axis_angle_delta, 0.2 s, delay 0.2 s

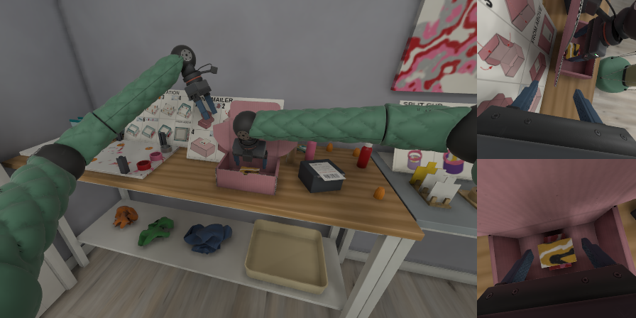R 815 142 65, 46 0 -89, 0 -100 0, 94. L 869 319 236, 0 -42 -91, -100 0 0, 69. Base. Camera 153 26 447, 85 21 -47, 24 -97 0

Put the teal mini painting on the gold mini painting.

right position: -1.1 -5.2 8.8; rotation: -0.16 0.24 0.96 8.1
left position: -0.1 0.0 0.1
base: 0.0 0.0 0.0
